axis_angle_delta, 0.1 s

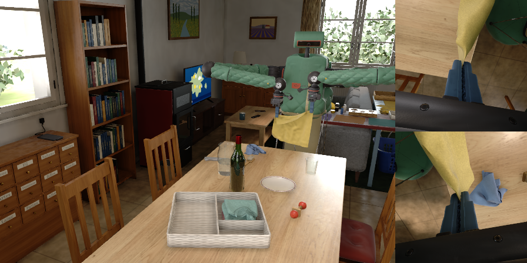R 493 -101 257, 0 0 -100, 100 0 0, 2. L 494 114 311, 0 0 -100, -100 1 0, 2. Base. Camera 2655 321 811, -87 -40 -30, -42 91 0

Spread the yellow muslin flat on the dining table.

right position: 0.0 0.0 0.0; gripper: 0.2
left position: 0.0 0.0 0.0; gripper: 0.0
base: 0.0 0.0 0.0
